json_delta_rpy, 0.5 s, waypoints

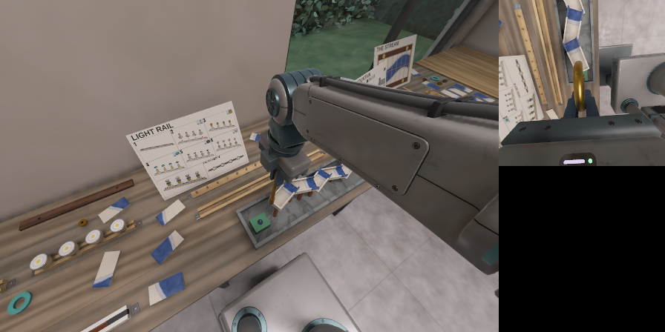R 134 382 340, 0 -1 -100, 0 -100 1, 12. Base. Head 60 54. Camera -41 213 718, 29 51 -81, 87 -50 0

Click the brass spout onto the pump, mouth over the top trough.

{"arm": {"position": {"x": -19.3, "y": -0.2, "z": -94.4}, "rotation": {"roll": -0.1, "pitch": -0.1, "yaw": 0.0}, "grip": 0.00}, "base": {"forward": -0.1, "left": 0.0, "turn_left": 0.0}}
